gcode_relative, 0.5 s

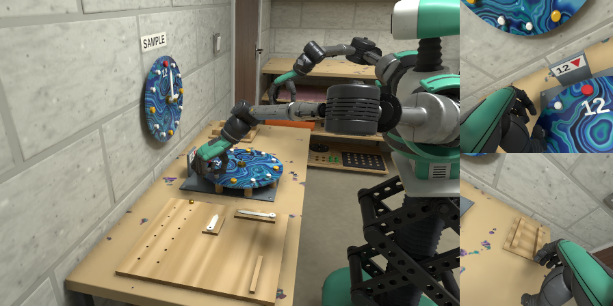R 469 -214 156, -1 0 -100, 96 -27 -1, 60, tips 15 9 124, 21 84 126, 4 85 125, -12 85 121, -28 87 109. L 622 217 48, 0 1 -100, -93 -36 0, 9, tips 17 -30 105, 18 -65 108, 6 -44 74, -10 -40 66, -22 -39 59. Base. Camera 349 1050 528, 23 -88 -42, -97 -25 0

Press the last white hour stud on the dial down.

T1 G91 G1 X0.0 Y0.0 Z0.0 A0.0 B0.0 C0.0 S60.0
T2 G91 G1 X-5.5 Y0.4 Z-14.2 A-0.2 B-0.4 C-0.1 S12.1
T2 M100 (thumb) 0.4 1.7 1.8
